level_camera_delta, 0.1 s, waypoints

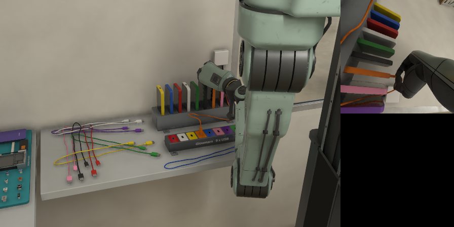R 154 572 1403, 13 15 98, -92 -35 18, 0, tips 20 50 128, 25 61 130, 8 54 75, -14 51 67. Camera 1612, 0 47 88, 100 1 0

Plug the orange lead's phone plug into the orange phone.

R501513500499500500501t508528479i507474477m500500500r500501499
